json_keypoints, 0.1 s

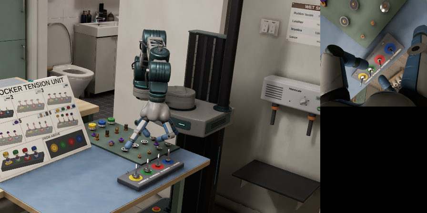R 535 201 104, 2 0 -100, 12 99 1, 38, tips 0 -28 128, 124 0 138, 0 28 127, -124 0 138. Base. Camera 1753 1059 722, -78 -54 -31, -59 80 9
{"arm": {"points": [532.4, 200.9, 223.9, 531.5, 172.6, 103.7, 538.3, 230.1, 104.1], "thumb": [0.0, -28.4, 127.7], "index": [123.8, 0.0, 138.2], "middle": [0.0, 28.5, 127.3], "ring": [-123.8, 0.0, 138.3]}, "base": [0.0, 0.0, 0.000]}

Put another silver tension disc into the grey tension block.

{"arm": {"points": [484.9, 176.9, 224.5, 486.7, 148.5, 104.4, 487.5, 206.5, 104.7], "thumb": [0.0, -27.9, 127.7], "index": [123.9, 0.0, 138.2], "middle": [0.0, 28.1, 127.6], "ring": [-124.0, 0.0, 137.9]}, "base": [0.1, 0.0, 0.000]}
